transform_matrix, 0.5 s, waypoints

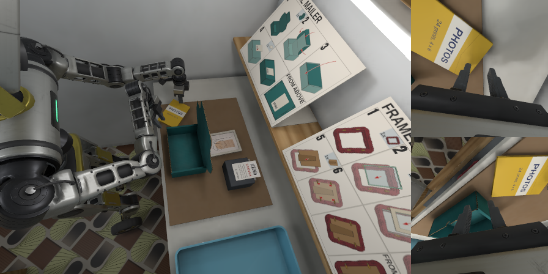R 381 90 105, 30 -20 -93, 58 82 1, 34. L 530 237 53, 6 -4 -100, 44 90 -1, 36. Base. Camera 331 -406 865, 25 41 -88, 93 -36 10
right matrix: -0.759 0.577 0.300 0.381 0.543 0.817 -0.196 0.090 -0.358 0.014 -0.934 0.105; gripper: 0.034
left matrix: -0.898 0.436 0.057 0.530 0.434 0.900 -0.043 0.237 -0.070 -0.014 -0.997 0.053; gripper: 0.036
base: 0.000 0.000 0.000

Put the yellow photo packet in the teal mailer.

right matrix: -0.673 0.735 0.082 0.381 0.729 0.678 -0.088 0.099 -0.121 0.001 -0.993 0.058
left matrix: -0.676 0.735 0.056 0.559 0.732 0.679 -0.066 0.264 -0.086 -0.004 -0.996 0.053
